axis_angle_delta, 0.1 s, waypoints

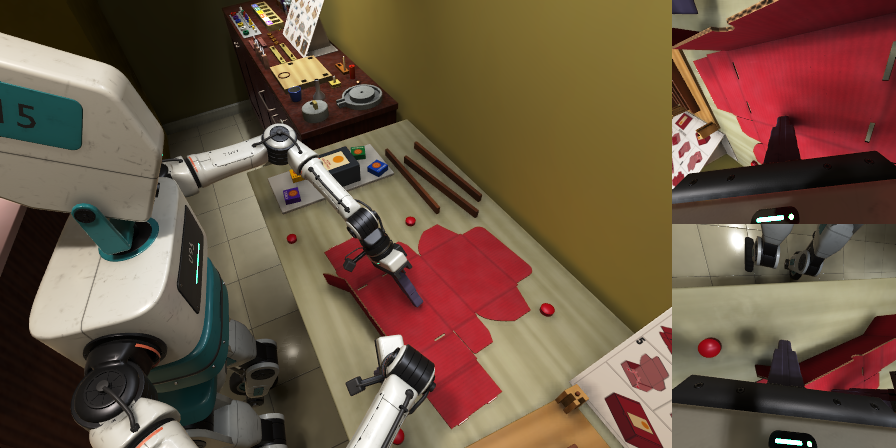R 452 -190 37, -11 34 -93, 10 94 34, 0. L 598 -24 18, 40 -46 -80, -24 79 -57, 0. Base. Camera 382 -484 874, 6 67 -74, 97 -21 -11

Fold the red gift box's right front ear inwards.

right position: 4.2 -3.0 -1.5; rotation: 0.38 0.93 0.02 0.1
left position: -0.4 0.0 -1.3; rotation: 0.66 0.62 -0.42 1.6; gripper: 0.0
base: 0.0 0.0 0.0
